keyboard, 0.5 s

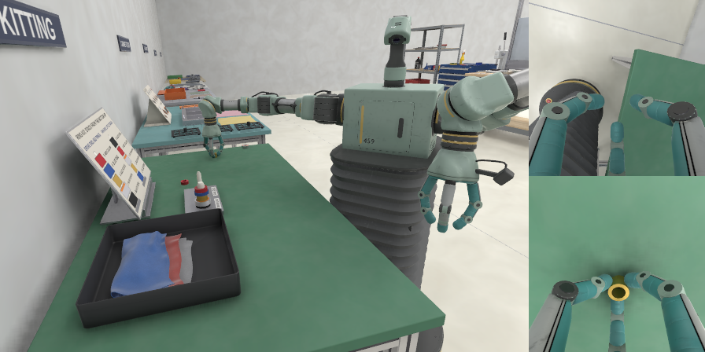R -272 464 1511, 0 100 0, 86 0 -51, 20, tips 0 -15 146, 17 10 146, -17 11 146. L 350 341 571, -9 99 -14, -55 -17 -82, 38, tips 0 27 146, 23 -13 146, -23 -13 146. Base. Camera 481, -2 37 93, 100 5 0

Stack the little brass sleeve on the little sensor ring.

R> r10 x15 L> x1
